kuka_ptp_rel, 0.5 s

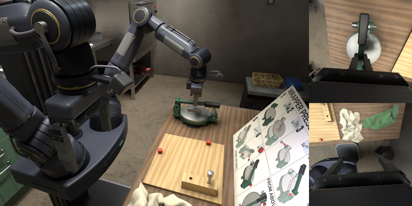R joints 2 -8 7 91 -19 97 3, 326 -300 297, 0 0 -100, 0 -100 0, 110. L joints 16 25 25 95 -42 72 28, 468 279 101, -1 17 -98, 6 -98 -17, 16. Torso joints 454. Base. Camera 544 -548 562, -28 82 -50, 95 31 -1

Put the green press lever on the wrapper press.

L: PTP_REL {A1 1.64, A2 0.09, A3 0.42, A4 0.33, A5 1.65, A6 -1.83, A7 -1.78}
L: GRIP(0.0)
